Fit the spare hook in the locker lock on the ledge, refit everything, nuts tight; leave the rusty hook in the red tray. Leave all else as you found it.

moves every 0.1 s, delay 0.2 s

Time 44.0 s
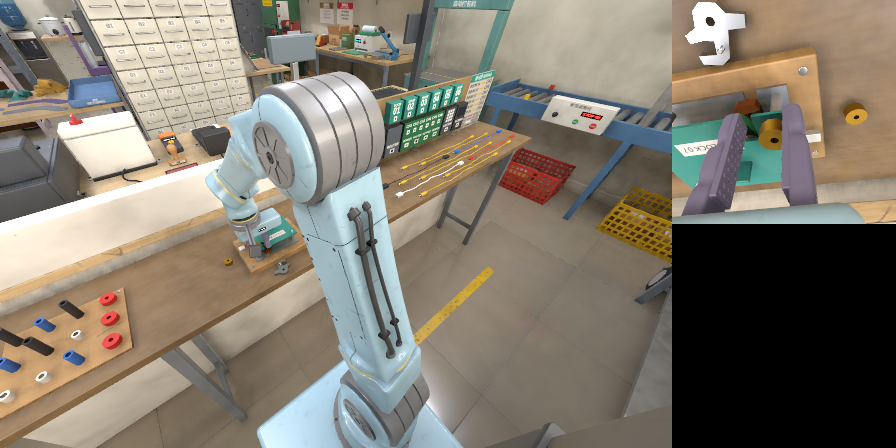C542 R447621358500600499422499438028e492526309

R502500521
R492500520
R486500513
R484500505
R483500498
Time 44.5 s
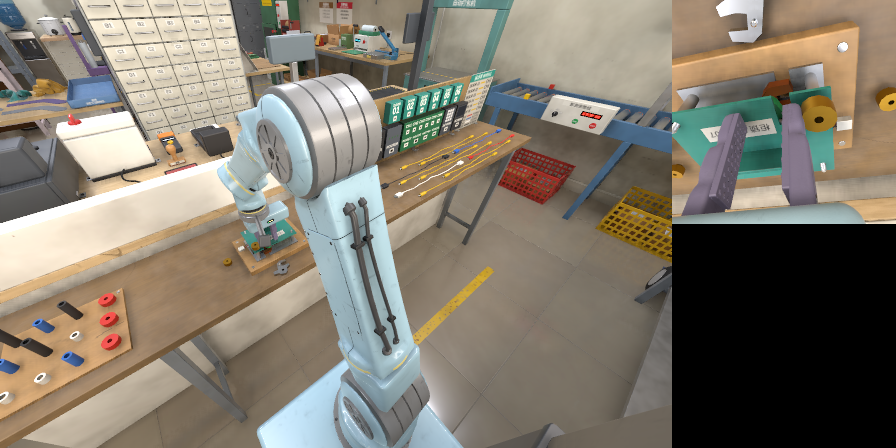C543 R447621366500600500422500438028e491528313

R483500490
R491500486
R500500483
R508500483
R514499487
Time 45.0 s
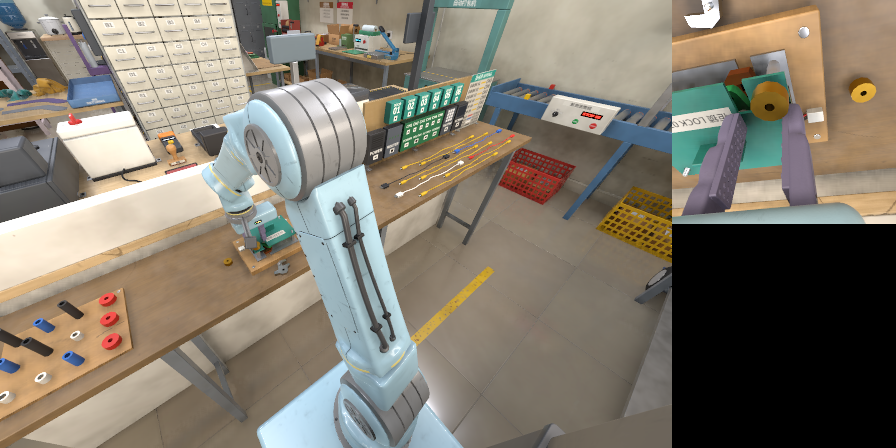C543 R441621361500600500422500438028e489528311

R515500494
R518500502
R516500511
R510500518
R501499519
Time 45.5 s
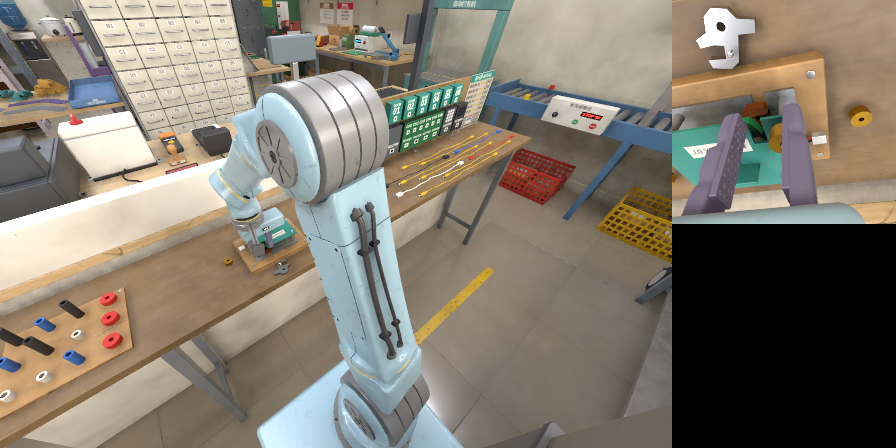C542 R448621359500600499422499438028e493526309

R492500519
R486500514
R483500506
R483500498
R484500490
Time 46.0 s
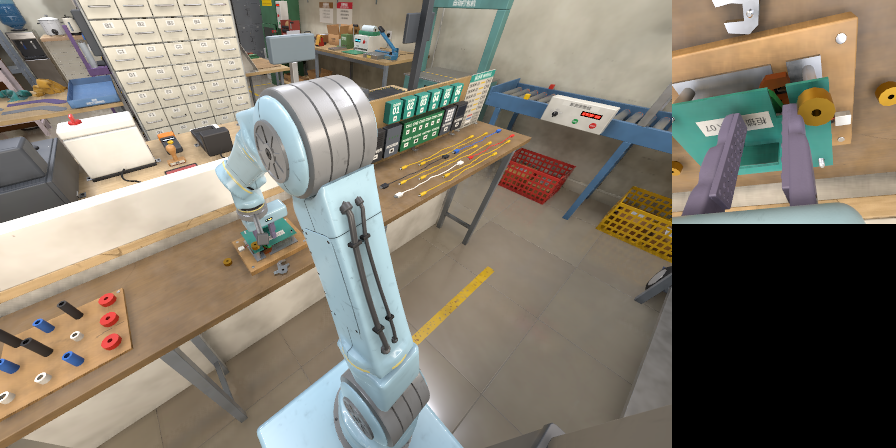C543 R444621366500600500422500438028e490528313

R492500486
R500500483
R506500486
hold
hold
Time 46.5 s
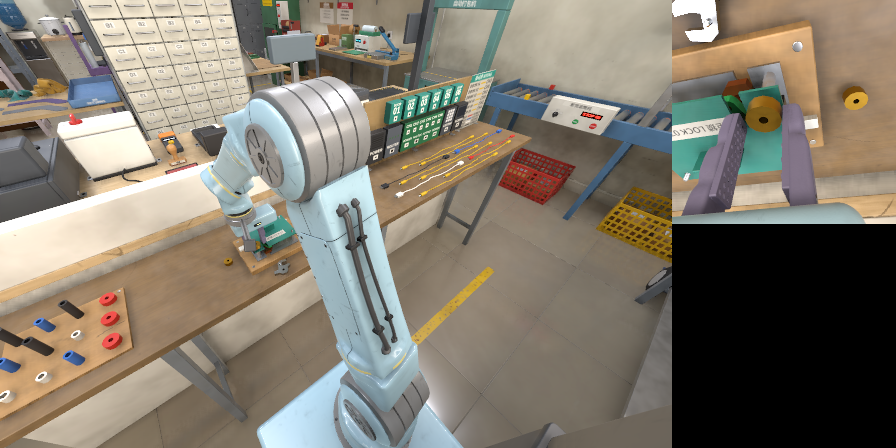C542 R442621360500600500421500438028e490527310

hold
R500499500500500500472
hold
hold
hold
hold
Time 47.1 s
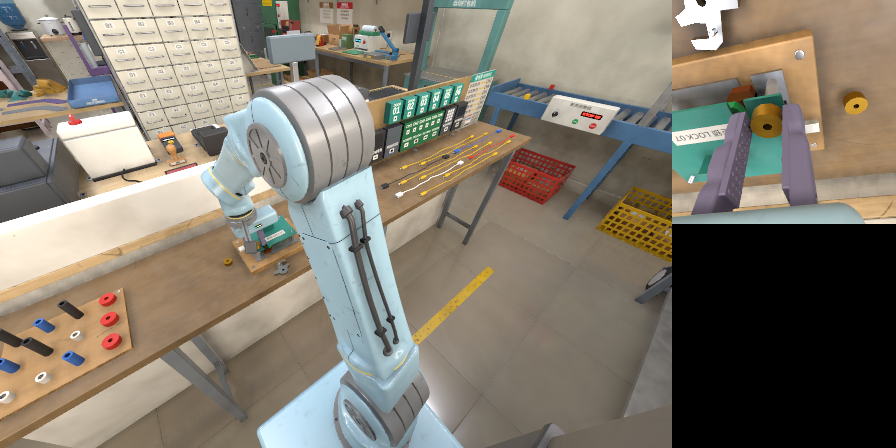C543 R442621360500600500421500438020e490527310

hold
R500500500500496500500
R500500499500488500500
R501493499500488500500
R500481499500494500500
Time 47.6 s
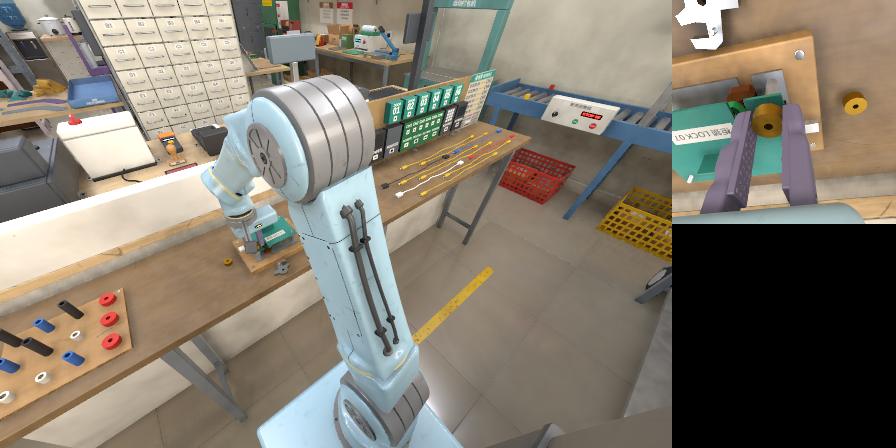C543 R442621360500600500427500432020e490527310

R490482500500498500500
R472498500
R456515500
R449523499
R449527499
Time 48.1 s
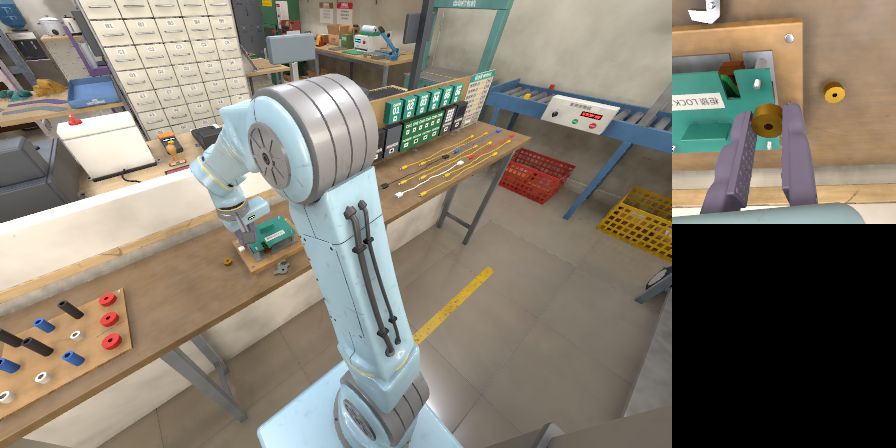C543 R432618359500600500431500428020e485529312

R454528499
R466527499
R483525499
R495520500
R500513501
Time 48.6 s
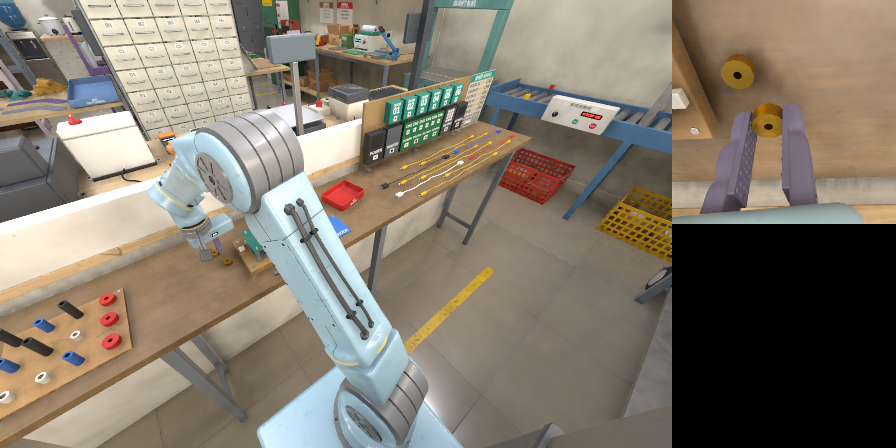C543 R411632359500600500431500428020e468539320

R501506500
hold
R500503500
hold
hold
R500500500
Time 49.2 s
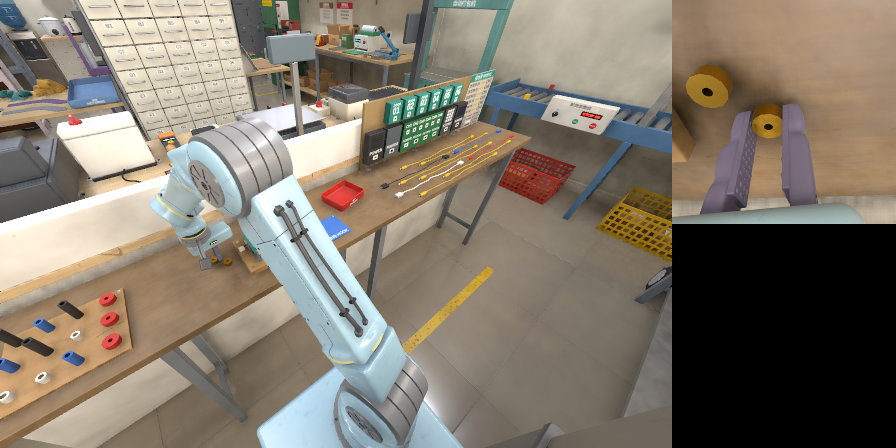C543 R411635359500600500431500428020e467540321

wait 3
R500500500500500500510
R500500500500500500507
hold
hold
R500496500
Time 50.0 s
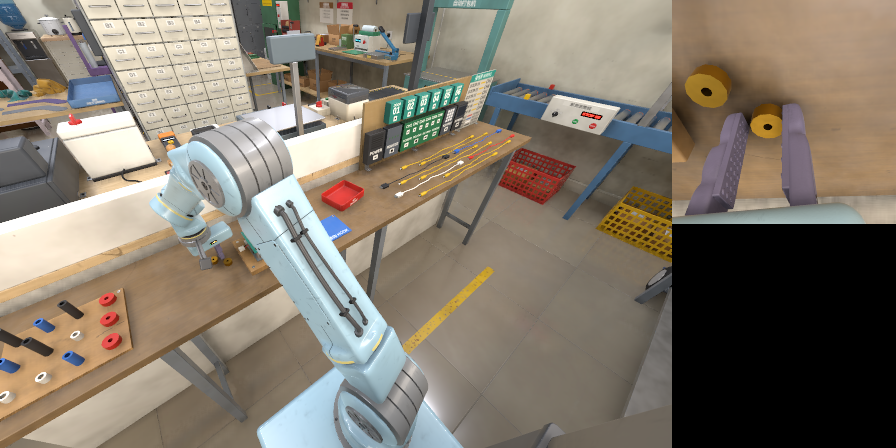C543 R411635359500600500431500428027e467540321

R500487500
R504478502500506500500
R515472508500520500500
R525471513500533500500
R531474516500543500500
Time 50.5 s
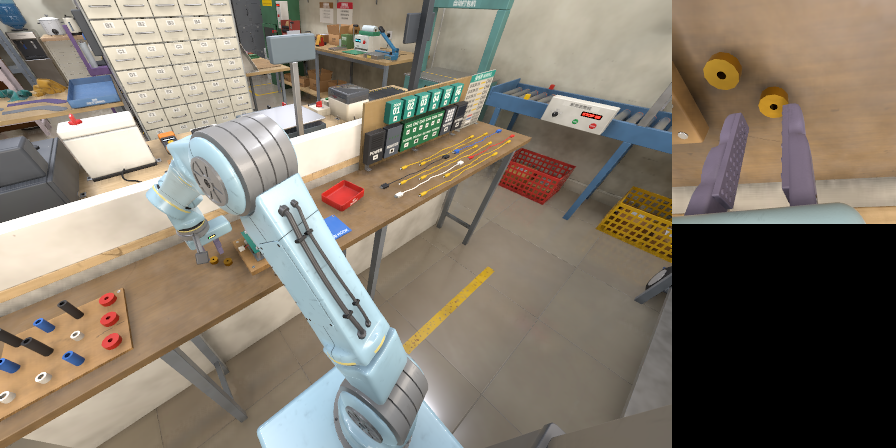C543 R415625361500600500418500443027e471537318

R532479517500548500500
R531482517500549500500
R531484517500549500500
R533484518501550500500
R534485519500548500500
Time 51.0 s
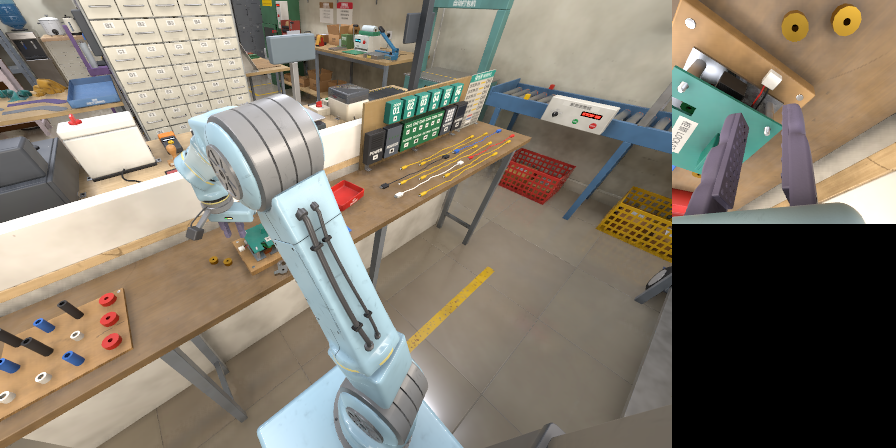C543 R430615369500600500402500521027e479532313

R536486520500544500500
R533494519500535500500
R520511511500519500500
R507525504500506499500
R501527500500501499500
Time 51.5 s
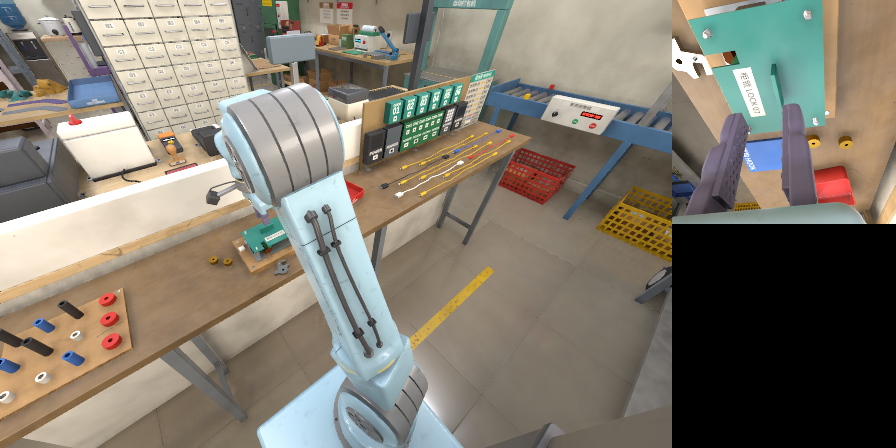C543 R447612379499600500439500579027e483530313

R501521499
R501513499
R500507499
R500502499
hold
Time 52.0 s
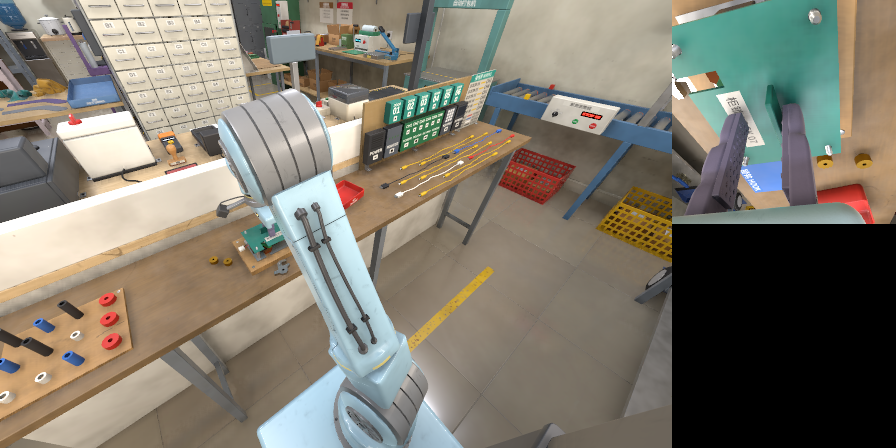C543 R447622378500600500439500580027e480532315

hold
R500500500500500500474
hold
hold
hold
hold
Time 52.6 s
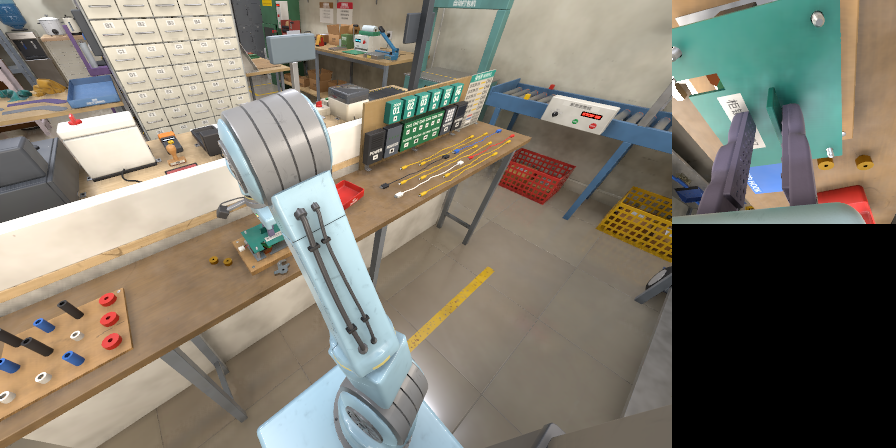C543 R447622378500600500439500580009e480532315

hold
R500499500
R500490500
R499479498
R490479487
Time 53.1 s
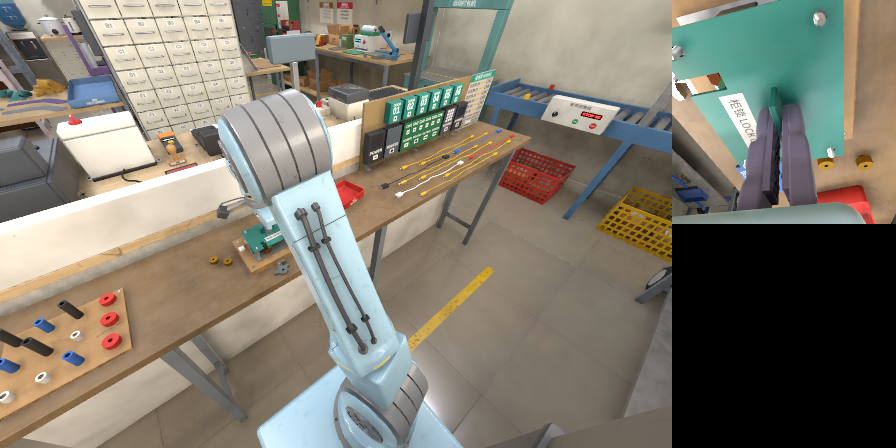C543 R448620378500600500439500579004e481531314

R476487472
R466496461
R462501457
R460505455
R460508454
